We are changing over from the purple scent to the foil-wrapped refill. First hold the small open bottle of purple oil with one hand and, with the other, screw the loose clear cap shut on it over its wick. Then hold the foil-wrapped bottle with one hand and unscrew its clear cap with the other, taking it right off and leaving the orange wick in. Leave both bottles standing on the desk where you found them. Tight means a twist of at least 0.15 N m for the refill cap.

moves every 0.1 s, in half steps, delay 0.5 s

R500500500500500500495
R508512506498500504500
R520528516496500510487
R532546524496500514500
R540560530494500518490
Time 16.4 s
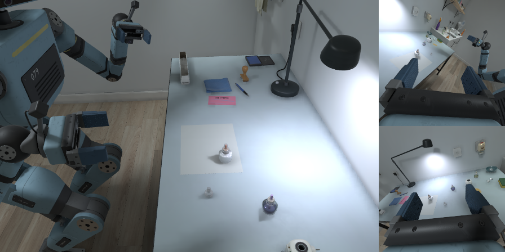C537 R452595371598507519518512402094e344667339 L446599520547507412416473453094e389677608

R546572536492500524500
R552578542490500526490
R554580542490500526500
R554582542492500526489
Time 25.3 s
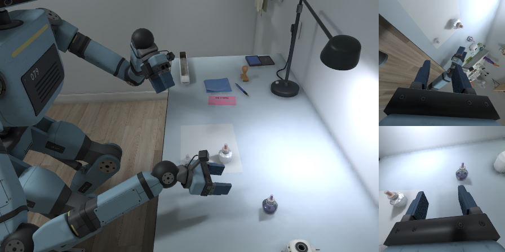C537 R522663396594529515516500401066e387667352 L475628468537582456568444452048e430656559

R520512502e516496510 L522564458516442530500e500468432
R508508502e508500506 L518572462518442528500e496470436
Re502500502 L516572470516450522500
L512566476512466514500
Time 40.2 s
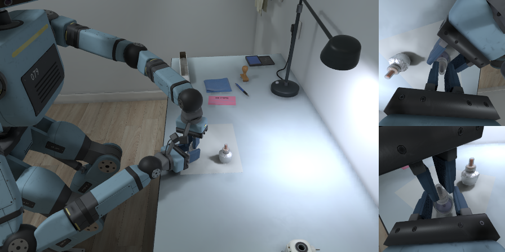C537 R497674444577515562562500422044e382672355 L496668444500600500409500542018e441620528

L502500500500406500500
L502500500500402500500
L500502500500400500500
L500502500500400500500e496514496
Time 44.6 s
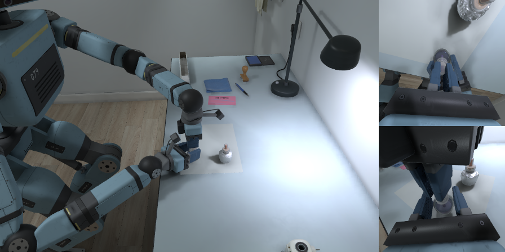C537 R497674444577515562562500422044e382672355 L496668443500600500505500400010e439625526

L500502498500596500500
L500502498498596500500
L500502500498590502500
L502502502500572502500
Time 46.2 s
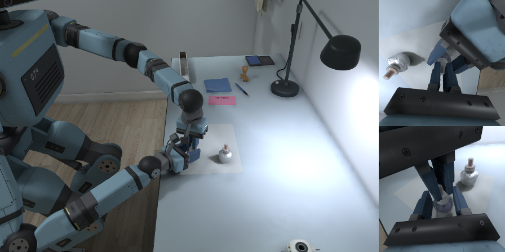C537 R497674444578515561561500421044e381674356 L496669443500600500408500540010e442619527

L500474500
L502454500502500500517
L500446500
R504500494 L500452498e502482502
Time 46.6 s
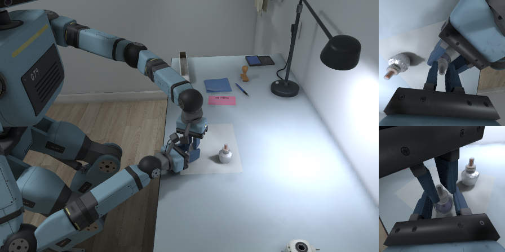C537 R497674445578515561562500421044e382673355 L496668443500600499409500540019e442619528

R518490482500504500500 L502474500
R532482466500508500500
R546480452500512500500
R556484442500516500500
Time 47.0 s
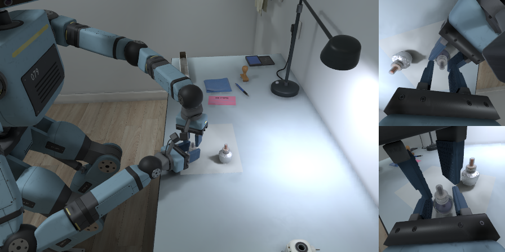C537 R497674445577516562563500422044e382672355 L496665443500600500409500540034e442616528

R564490432500518500500
R570496426500520500500
R570500424500520500500e524494510
R570500424500520498500e528492510
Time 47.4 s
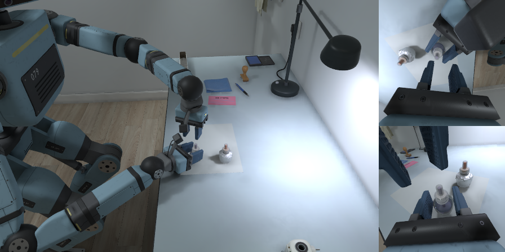C537 R500673442578516560561500421044e383671354 L496657443500600500409500541034e443614528

R570500424500520498500
R570498424500520500500
R570498424500520500500
R570500424500520500500
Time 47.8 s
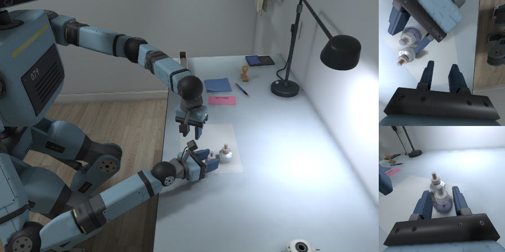C537 R513670428585516550551500414044e387670356 L496657443500600500409500541034e443614528

R570500424500522500500
R566500428500520500500
R554508442500516500500
R540512456500512500500
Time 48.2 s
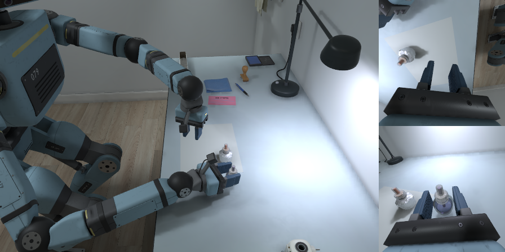C537 R529670411592515537538500407044e394668358 L496657443500600500409500541034e443614528

R528516470500508500500
R516514482500504500500
R506510492500502500500
R502504498
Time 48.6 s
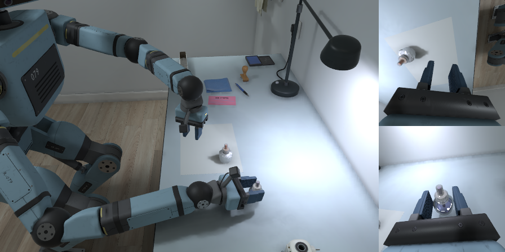C537 R546670393596516521522500402044e403665363 L496657443500600500409500541034e443614528

hold
hold
R500502500500500500514
hold
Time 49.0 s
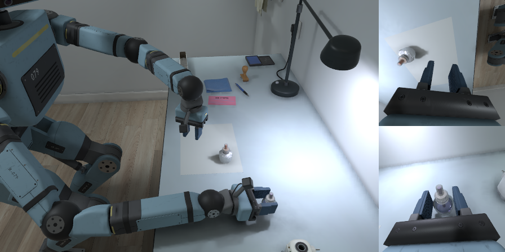C537 R553673386598516515516500401044e408662366 L496657443500600500409500541034e443614528

hold
hold
R500498500500500500514 L500500500498500500503
R484496498 L502502504494494496500
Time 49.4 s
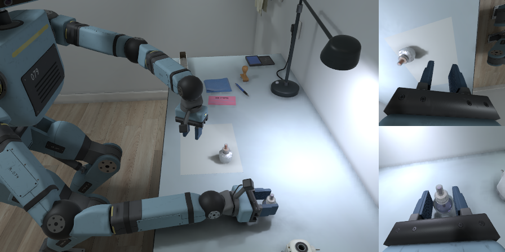C537 R553674385598516515515500401044e409662366 L496657443500600500409500541034e443614528

R462492496e462524488 L506504508488486490508
R448480498506502504500e450532488 L510506512480478484500
R444466504514504510495e452534494 L514508514472472478507
R454462520530508522500e470538522 L516510518466468478500
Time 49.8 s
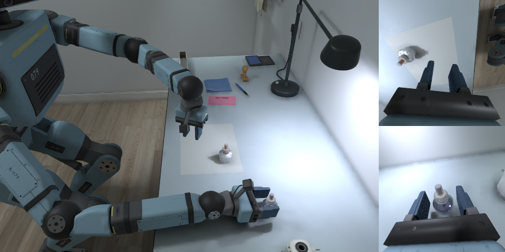C537 R553674385598516515515500401058e409662366 L496657443500600500409500541034e443614528

R468466538548514536490e496538554 L518510520462466478506
R480472550556520544500e520530574 L520510522458464480500
R486474554558526544495e534520580 L518510520454466482507
R490474558556530544500 L518508518454468484500
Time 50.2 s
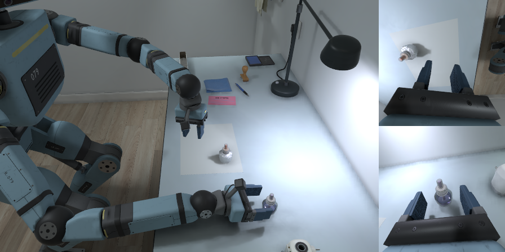C537 R546672385598517514514502401072e402667364 L497657445508599492405510531042e444617536

R490474558554534544495e548496574 L520510520452470486510
R488474560552538544500e548476534 L522510518450472486500
R488474560550542544496e550456496 L522512516448474488500
R488474556544546544500e552444480 L522512508446476490500
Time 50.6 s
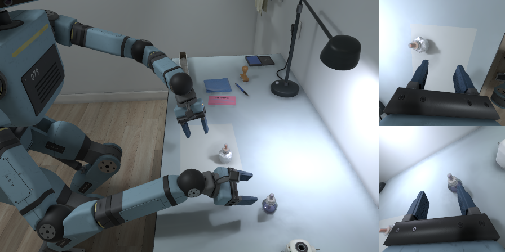C537 R538665390594533513503530405062e399675374 L501659448527592472404529504055e444627553

R488474554542548544495e556438480 L524514502446478492500
R486474554538550544500e556434484 L526516494446482492500
R486474552534552544496e558428488 L524514486444484494500
R486474552530556544500e556422492 L518510482448488496500
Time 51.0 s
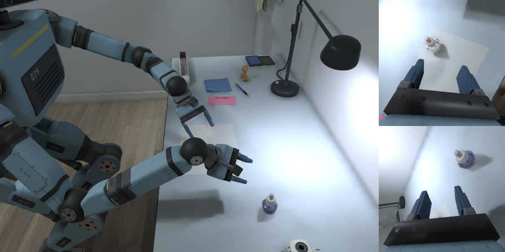C537 R535659404579560511461563433052e409674387 L506661453549570448413535465072e439640566

R486476552526558544495e556420500 L516510484456492496500e440568444
R486482554520560542500e552422508 L516512486472494496500e454550446
R484490556516564542500e546430520 L516516484488496498500e478522458
R486506550512564540500e536458544 L512510486e492506472
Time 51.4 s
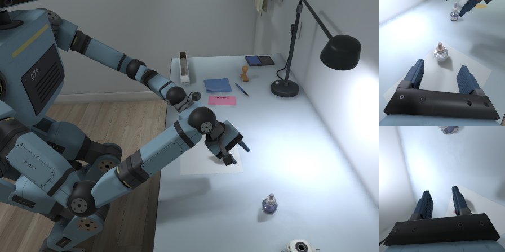C537 R532653416559580508423559475043e420661384 L511664454563541434423520439072e428658568

R486526542506562538500 Le492506484
R488538534502552532500 L500502498500500500500
R492540524500536522500 L500502500e492506492
R496536516500520512500 Le494506492
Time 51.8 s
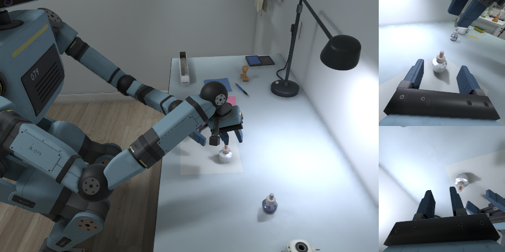C537 R528648428532595504408531524034e432644383 L515666451568517429428501431072e417671558

R498528512500508504500
R498516508
hold
R500500500
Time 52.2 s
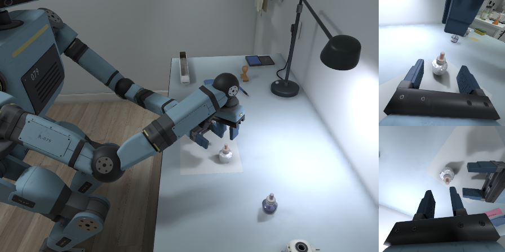C537 R525653437505600500424504565034e438639395 L516668449569516429428500430072e416672554

hold
hold
L508508492e500498484
L518516482e502494470
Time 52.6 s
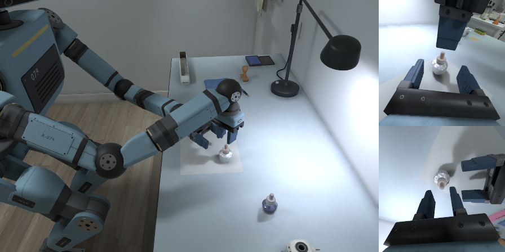C537 R525659440500600500431500572034e438641398 L516668449569516429428500430072e415673553

L526522472e512484466
L530526468500500500492
L528520470
R500500500 L524510476500500500492
L516504482
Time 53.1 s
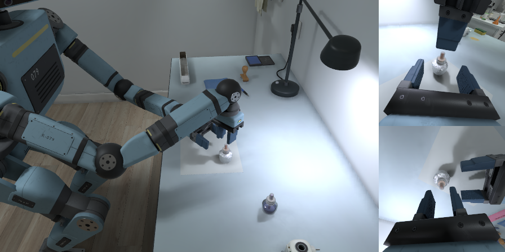C537 R524659440500600500430500572034e438641398 L516668449569516429428500430072e415673552

L510502490
L506500494
L502500498
hold
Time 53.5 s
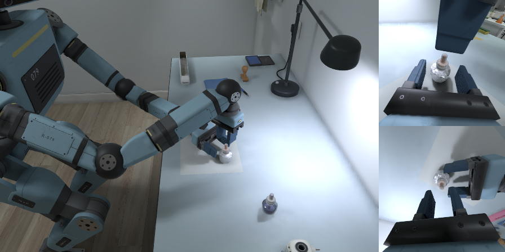C537 R525659440500600500430500572034e438641398 L523673442569515429428500430064e419667544

L500502502500500500475
L500500500
hold
hold
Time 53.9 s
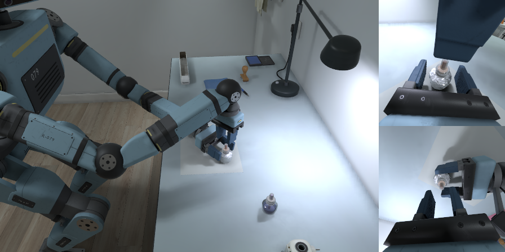C537 R525659440500600500430500572034e438641398 L526674439569515429428500431062e422664542

hold
hold
L500500500500500500493
L500500500500500500504
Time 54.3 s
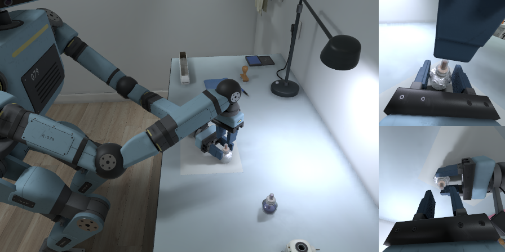C537 R525659440500600500430500572034e438641398 L526674439569515429428500431047e422664542

hold
hold
hold
hold
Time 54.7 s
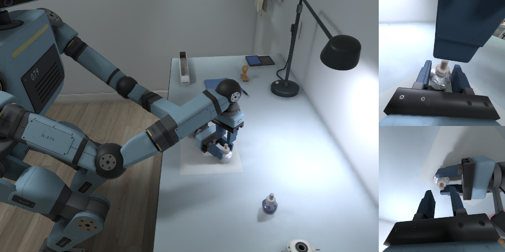C537 R525659440500600500430500572034e438641398 L526674439569515429428500431044e422664542

R502514500500500500496
R502528500
R500536500
R500538500
R500536500
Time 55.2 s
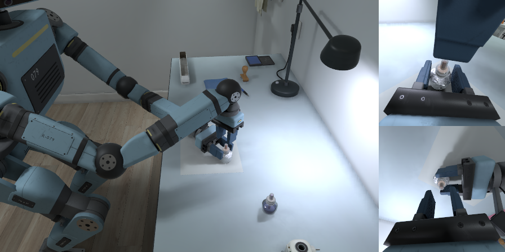C537 R525659440500600500430500572034e438641398 L526674439569515429428500431044e422664542

R500530500
R500522500500506500500
R500516500500512500500
R500508500500520500500
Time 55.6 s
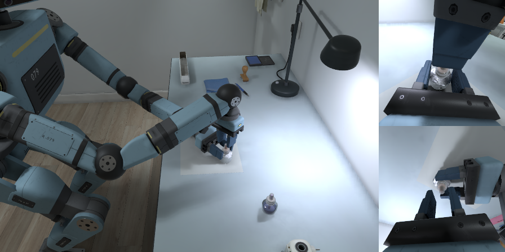C537 R525663440500600500430500572030e437643399 L526674439569515429428500431044e422664542

R500504500500524500500
R500500500500514500500
R500500500
hold
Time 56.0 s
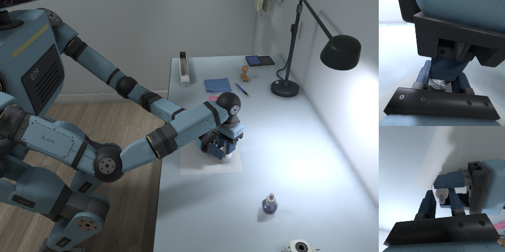C537 R525671440500600500432500573030e436645399 L526674439569516429428500431044e422664542

R500500500500500500470
hold
hold
hold
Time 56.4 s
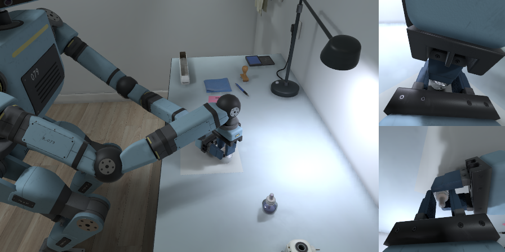C537 R525672440500600500442500582030e436646400 L526674439569515429428500431044e422664542

hold
hold
R500500500500488498500
R500500500500474498500
